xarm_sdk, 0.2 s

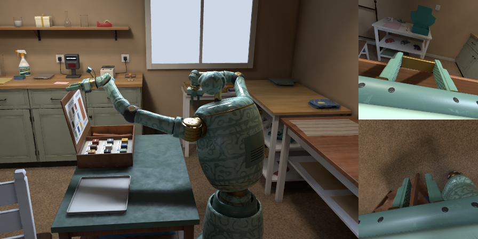R 584 -282 169, 9 -14 -99, -87 -50 0, 30. L 776 558 395, 62 77 -17, 78 -63 -1, 60. Base. Camera -907 1364 834, 67 -67 -33, -70 -71 1
right.set_servo_cartesian([584.5, -282.3, 169.2, -179.7, -9.8, -60.1])
right.set_gripper_position(230)
left.set_servo_cartesian([776.5, 557.7, 394.9, -178.1, -80.1, 49.2])
left.set_gripper_position(463)
base.move(0.0, 0.0, 0.0)

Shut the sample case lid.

right.set_servo_cartesian([584.4, -282.3, 169.3, -179.7, -9.8, -60.1])
left.set_servo_cartesian([773.6, 555.6, 396.1, -179.8, -79.7, 50.9])
left.set_gripper_position(417)
base.move(0.0, 0.1, 0.0)
